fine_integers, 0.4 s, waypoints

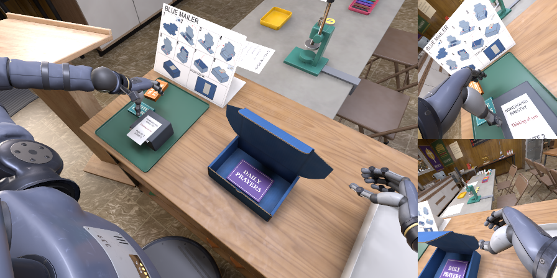R 615 -220 245, 3 82 -57, 100 -4 0, 37, tips 15 21 125, 21 73 125, 4 73 125, -12 73 121, -27 75 110. L 430 462 126, 2 0 -100, -99 -17 -2, 96, tips 15 16 121, 21 -108 123, 4 -109 124, -13 -109 120, -28 -108 100. Base. Camera 213 -135 794, 34 41 -85, 73 -68 -4
61512,-22036,24465,-16790,-16176,-8762,3701,1468,2072,12474,2087,7266,12546,438,7280,12524,-1231,7332,12147,-2727,7470,10953,42968,46205,12603,-23937,20194,-236,9600,1511,1578,12146,2064,-10816,12297,385,-10921,12358,-1292,-10929,12000,-2810,-10751,10011,0,0,0

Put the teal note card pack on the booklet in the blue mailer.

61540,-21987,24449,-16905,-16183,-8783,3696,1480,2080,12475,2131,7210,12554,461,7217,12548,-1254,7352,12143,-2716,7469,10955,41800,53999,11161,-23960,20156,-236,9600,1515,1576,12148,2059,-10762,12295,389,-10939,12355,-1289,-10925,11993,-2818,-10746,10015,1,0,6
